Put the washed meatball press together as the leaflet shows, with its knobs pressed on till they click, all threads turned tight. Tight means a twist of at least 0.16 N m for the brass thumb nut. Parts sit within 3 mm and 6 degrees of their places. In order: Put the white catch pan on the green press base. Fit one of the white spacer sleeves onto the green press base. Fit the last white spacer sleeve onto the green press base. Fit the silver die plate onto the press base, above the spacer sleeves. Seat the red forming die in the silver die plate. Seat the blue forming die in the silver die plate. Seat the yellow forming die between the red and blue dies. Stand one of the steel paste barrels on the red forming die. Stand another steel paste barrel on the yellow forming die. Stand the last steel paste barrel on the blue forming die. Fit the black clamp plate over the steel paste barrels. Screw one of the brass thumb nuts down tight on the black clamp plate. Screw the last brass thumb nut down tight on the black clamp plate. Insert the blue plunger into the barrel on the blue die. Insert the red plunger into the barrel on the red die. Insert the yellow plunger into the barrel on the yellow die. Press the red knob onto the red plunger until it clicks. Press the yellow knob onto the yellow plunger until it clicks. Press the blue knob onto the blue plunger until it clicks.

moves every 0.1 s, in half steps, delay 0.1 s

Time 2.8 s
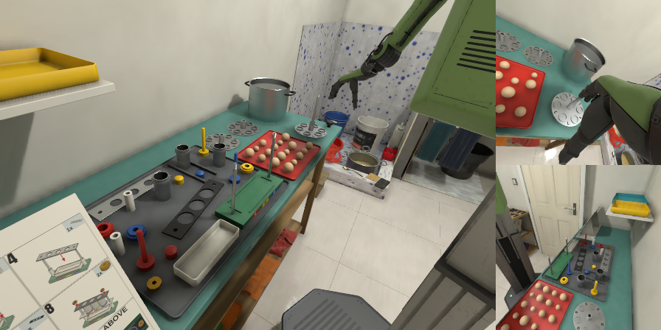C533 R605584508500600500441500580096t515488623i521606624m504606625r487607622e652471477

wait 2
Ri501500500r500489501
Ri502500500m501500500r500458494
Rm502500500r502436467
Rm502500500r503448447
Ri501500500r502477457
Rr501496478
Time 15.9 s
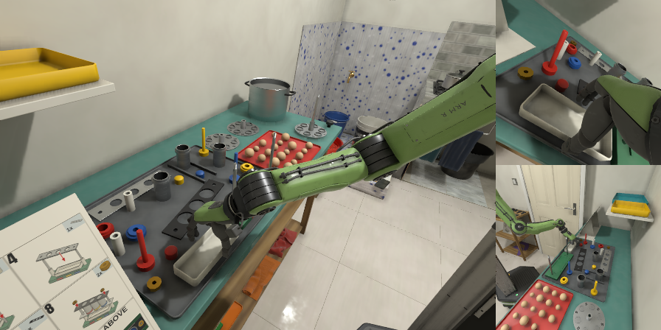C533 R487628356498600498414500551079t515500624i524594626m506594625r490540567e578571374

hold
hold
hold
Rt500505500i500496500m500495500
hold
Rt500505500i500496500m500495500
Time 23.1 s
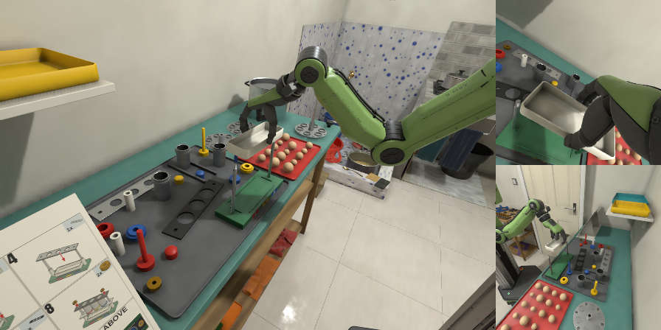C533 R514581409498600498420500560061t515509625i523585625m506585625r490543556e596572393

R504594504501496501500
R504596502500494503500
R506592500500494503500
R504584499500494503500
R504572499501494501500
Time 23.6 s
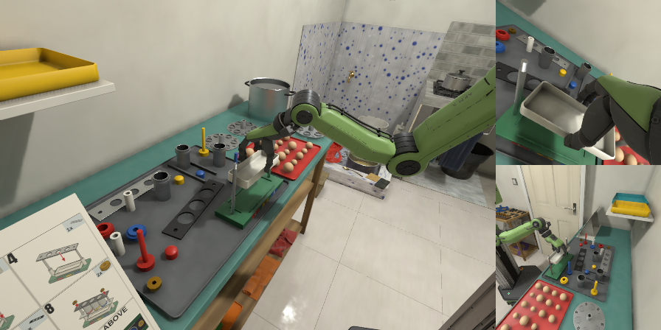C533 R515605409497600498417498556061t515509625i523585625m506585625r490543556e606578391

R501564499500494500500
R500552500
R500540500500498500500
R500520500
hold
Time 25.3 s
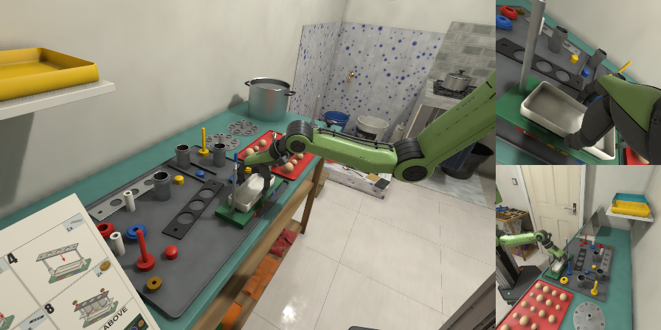C533 R515623409499600497415501553061t515509625i523585625m506585625r490543556e610580388

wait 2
R500500500t500513499i500494500m500493499
Rt500502500i500499500m500499500
Rt500499500i500501500m500501500
Rt500498500i500503500m500503500
Rt500497500i500504500m500504500
Rt500494500i500506500m500506500r500499502
Rt500495500r500499505
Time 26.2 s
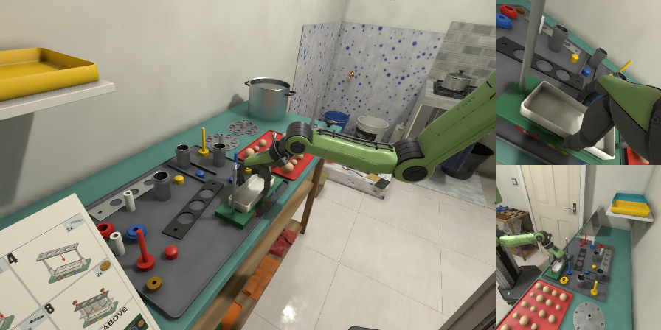C533 R515624409499600497415501553067t515506625i524588625m506588625r490543556e610580388

Rr500499505
Rr500499506
Rr500499505
R500496500r500499504
R500484500r500499503
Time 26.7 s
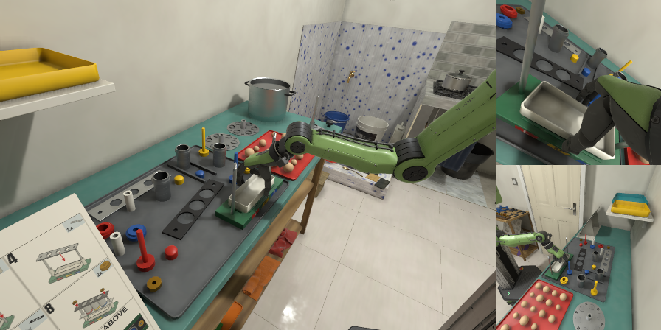C533 R515624409499600497415501553076t515501625i524592625m506592625r490541563e610580388

R500472500500502500500
R499462499500504500500
R499466499
R500480500
hold
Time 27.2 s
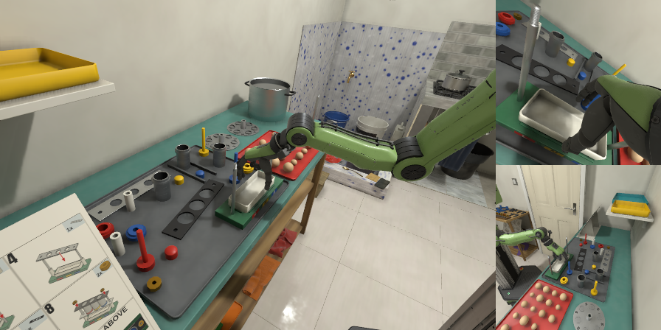C533 R515617409499600497416500554076t515501625i524592625m506592625r490540566e609579389

hold
R500478500500502500500t500502500i500497500m500497500
R500456500500504500500t500510500i500489500m500489500
R499436499500506500500t500511500i500487500m500488500
R499428499500506500500t500511500i500488500m500488500
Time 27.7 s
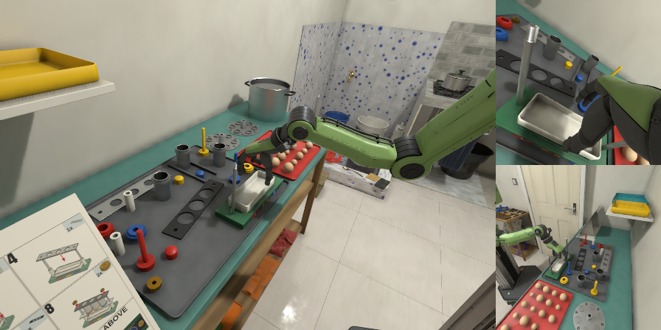C533 R515612409499600497417500555070t515504625i524588625m506589625r490540566e608579390

R499424499500506500500t500510500i500495500
R500428500t500509500i500495500m500495500
R500436500500504500500t500502500i500496500m500496500
R500444500500504500500t500503500i500496500
R500454500i500499500
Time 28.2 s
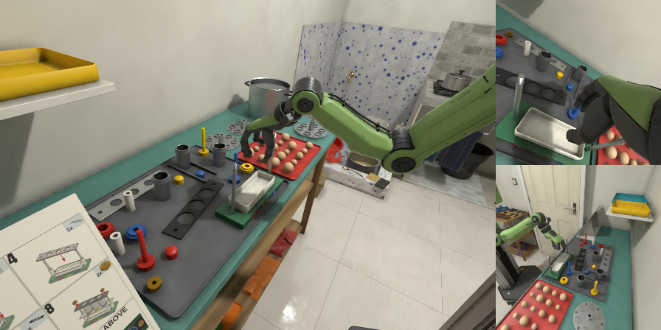C533 R515594409498600497419500559042t515518625i524575625m506575625r490540566e603576392

R500462500500502500500t500510498i500496499m500495499r500501498
R500478500t500503500i500498500m500498500r500501500
Rt500499500i500500501m500501500
Ri500502501m500502501r500500501
Ri500501500
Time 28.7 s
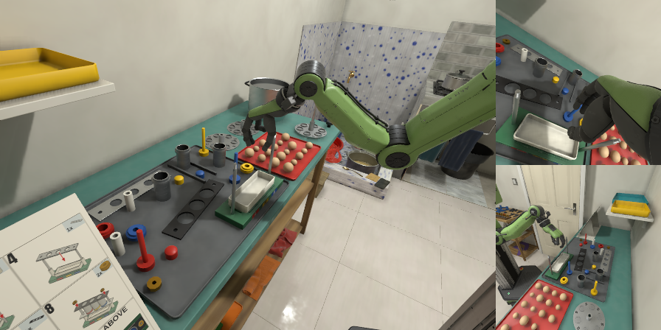C533 R515586409498600497420500561036t515522624i524573626m506573625r490541566e600574393

B501500501
B508500505
B522500514
B538501524
R489506499 B551502533
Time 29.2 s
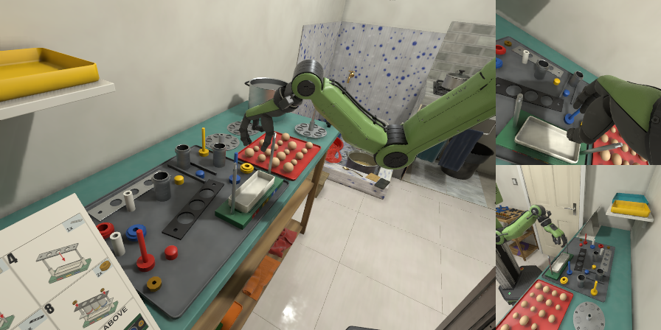C533 R511586408498600497419500559038t515520624i524573625m506573626r490541566e595574393

R487506498 B558502537
B559502536
B554502533
R507496500500500500500 B545501529
B531501520
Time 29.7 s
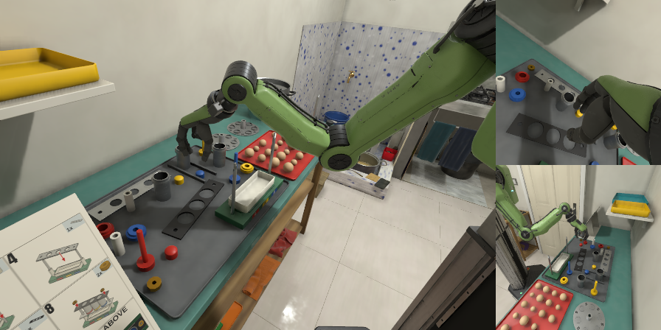C533 R471587391499600497413500549038t515520624i524573625m506573626r490541566e558574387

B515500510
R508496502
hold
hold
hold
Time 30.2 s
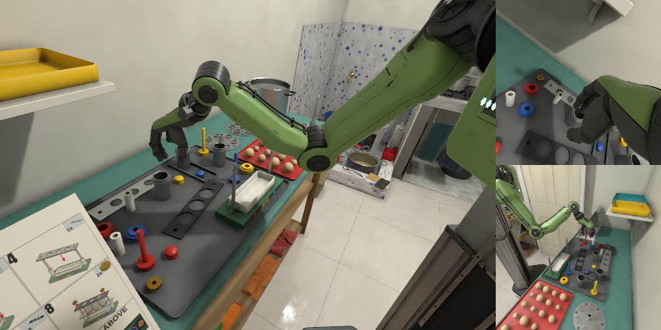C533 R462586385499600497411500545038t515520624i524573625m506573626r490541566e548574384

hold
R478516488499494498500
R462530477499486498500
R445544462499478498500
R434552452502474499500
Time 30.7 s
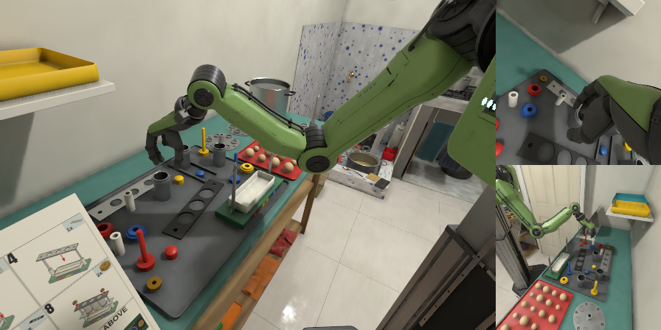C533 R456590382500600497408501540038t515520624i524573625m506573626r490541566e544573380

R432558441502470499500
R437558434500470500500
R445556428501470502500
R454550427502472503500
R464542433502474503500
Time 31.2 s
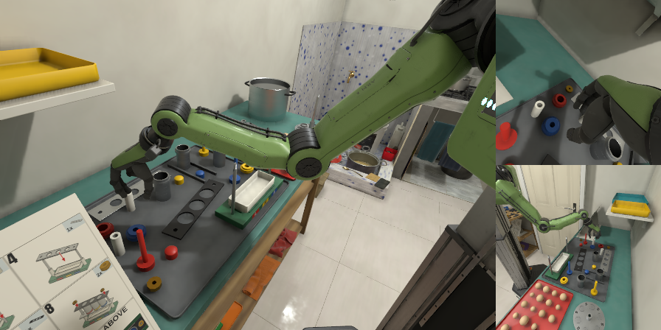C533 R441604368502600498402502517038t515520624i524573625m506573626r490541566e537569369

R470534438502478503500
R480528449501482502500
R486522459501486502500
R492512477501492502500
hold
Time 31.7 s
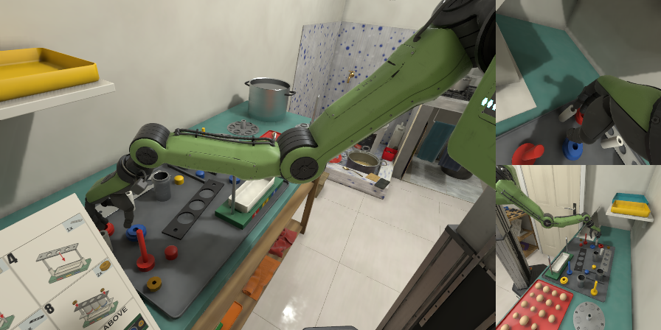C533 R434613354501600500400501499038t515520624i524573625m506573626r490541566e531565361

hold
hold
hold
R482508502
R464516504
R463528505
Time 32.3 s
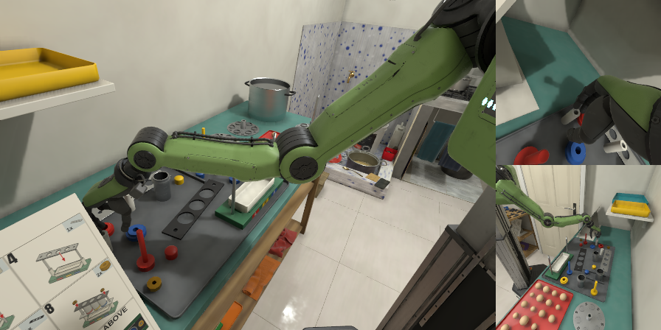C533 R433614353500600500400500497038t515520624i524573625m506573626r490541566e530564360

R473536503500502500500
R488536503
R497526502
R501516502
hold
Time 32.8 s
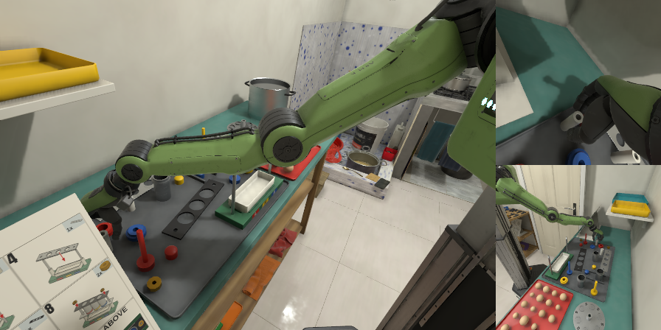C533 R427622353501600500400501498038t515520624i524573625m506573626r490541566e522555360

hold
hold
Rt500505500i500496500m500495499
Ri500495500m500494499
Rt500505500i500495500m500494500
Rt500504500i500495500m500495500
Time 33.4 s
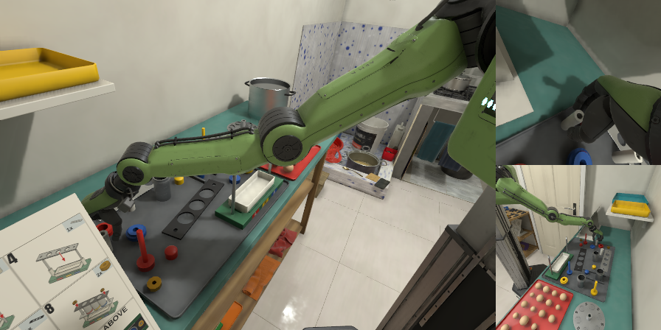C533 R427622353500600500400500498031t515523624i524570625m506569625r490541566e522555360

Rt500504500i500495500m500495500
Rt500504500i500495500m500495500
Rt500504500i500495500m500495500
Rt500504500i500495500m500495500
Rt500504500i500495500m500495500
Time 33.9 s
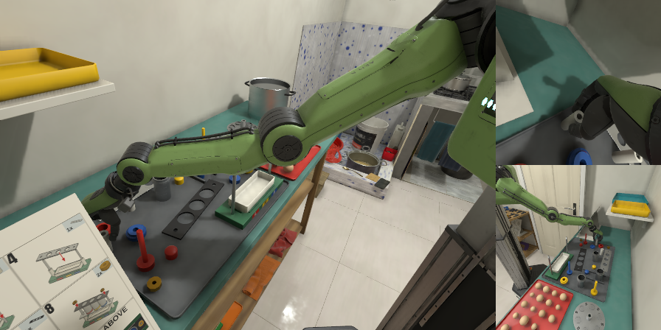C533 R427622354500600500400500498018t515529624i524563626m506562625r490541566e522555360

Rt499500500i500499500m500495500
Rt500506498i499497499m500498499
Rt501516495i499493497m500495497r500500497
Rt502519494i499492497m500494496
Rt502517495r500500497
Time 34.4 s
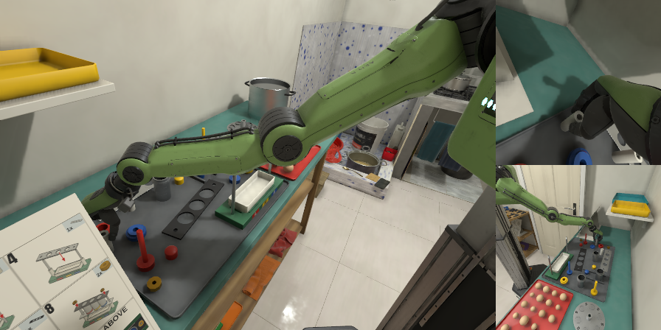C533 R427622354500600500400500498014t515531624i524560625m506559625r490541565e522555360

Ri498491497m500492496r500500497
Rt502517495
Rr500500497
R499496498t501518494r500500497
R500482500i498490497m499491496
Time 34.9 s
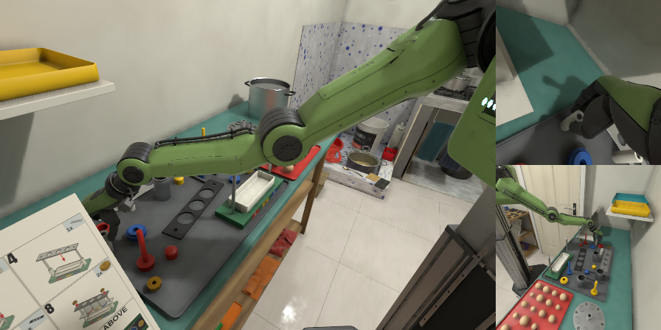C533 R427622353500600500400500498013t516532624i524560625m507559625r490541560e522555360

R502464503t502519494r500501497
R513458525500508500500
R527460547497516499500t502519493
R547468567496524498500t502520493i498489496m499490495r500501499
R561470577497528495500t502522492i497488495m499489495
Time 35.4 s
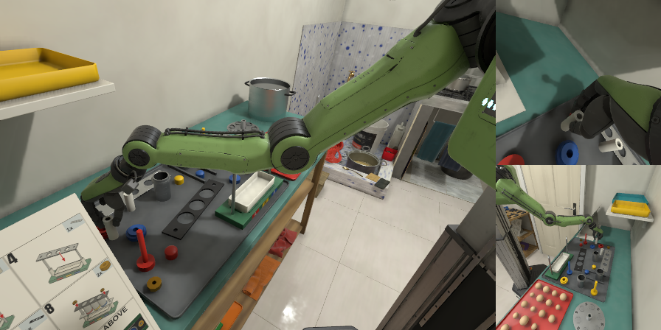C533 R431614360500600499400501506012t516532624i524560626m506559625r490542557e527561363

R569472575498528497500r500501499
R570470565499526498500
R568472551499522498500
R561472540501518497500
R550478530501514497500
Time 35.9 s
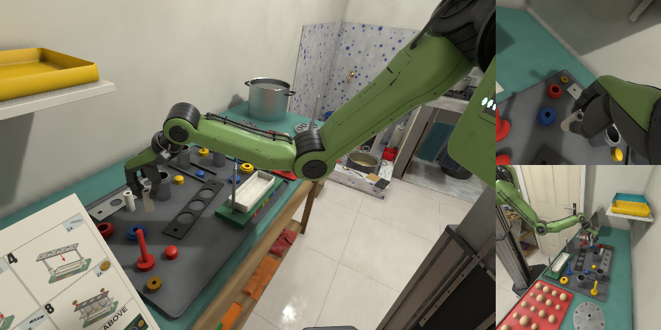C533 R448606376502600497404503528012t516532624i523560625m505558625r490543556e542573374

R539482520502510499500
R524490511500506500500
hold
hold
hold
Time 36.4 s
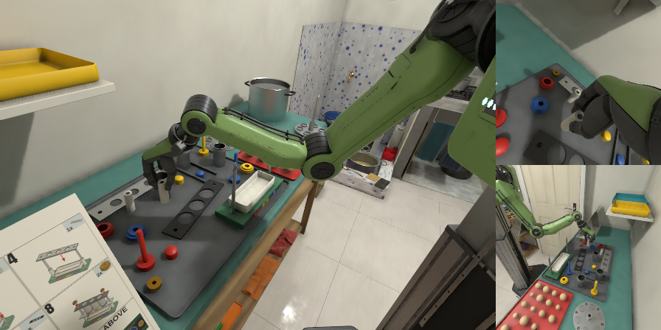C533 R456603380502600497406503534012t516532624i523560625m505558625r490543556e548576379

R499496498
R500482500e497482499
R500466500t501522492e497464499
R500450500e497452499
R500446500e496452500
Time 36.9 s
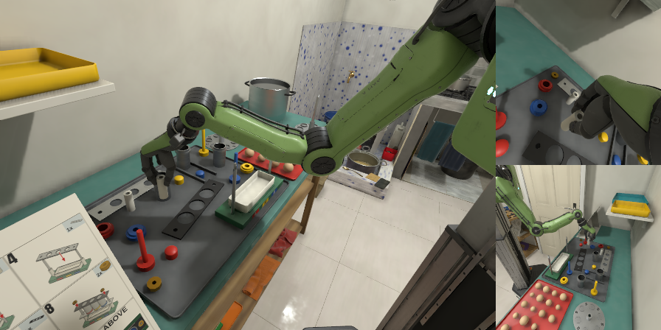C533 R455599380502600497406503534012t515532624i523560625m505558625r490543556e548572378

R500446500e496454500
R500452500e497456499
R500458500e500456500
R500468500e502456499
R500482500e502472499
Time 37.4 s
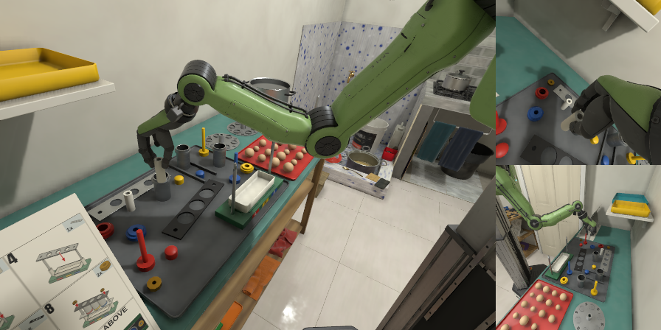C533 R455586380502600497406503534012t515532624i523560625m505558625r490543556e547560379

hold
hold
R500500500
Rt500521492
R502498499
